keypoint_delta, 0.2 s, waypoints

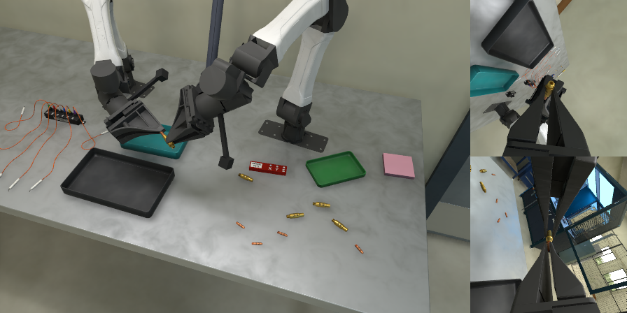R -170 573 629, 60 6 -80, -25 -94 -25, 5. L -139 573 589, -86 51 6, -49 -78 -40, 11. Camera 763, 0 73 69, 100 0 0

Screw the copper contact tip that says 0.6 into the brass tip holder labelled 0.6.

R500500500506520505493480493 L500500500502503502498496498
